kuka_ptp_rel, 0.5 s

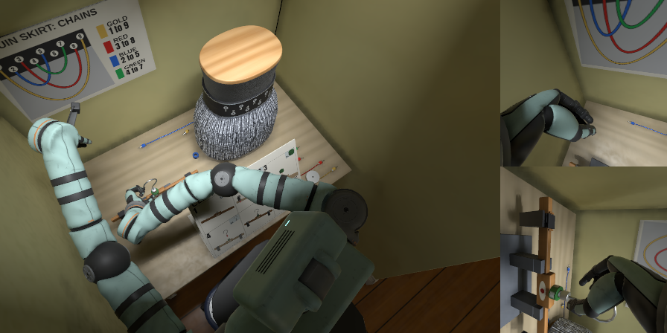R joints 96 -2 -98 53 83 -109 95, 564 42 873, 9 -68 -72, 99 14 -1, 17, tips 13 19 105, 13 60 105, 5 37 62. L joints 92 19 -18 43 72 -113 108, 702 83 1096, -2 -53 -85, -76 -54 36, 2, tips 13 -32 105, 18 -46 105, 4 -47 105. Torso joints 235. Base. Camera 140 122 1890, 22 -35 -91, -72 -68 9

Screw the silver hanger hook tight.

R: PTP_REL {A1 -0.01, A2 -1.10, A3 3.15, A4 -1.44, A5 -0.73, A6 -2.30, A7 -0.83}
R: GRIP(18.1)
R: SET_thumb({thumb_x 0.0, thumb_y -2.2, thumb_z 0.0})
R: SET_index({index_x 0.0, index_y 2.9, index_z 0.5})
R: SET_middle({middle_x 0.8, middle_y -0.1, middle_z 1.4})
L: PTP_REL {A1 0.02, A2 0.02, A3 0.02, A4 0.05, A5 0.04, A6 -0.08, A7 0.05}
L: GRIP(2.2)
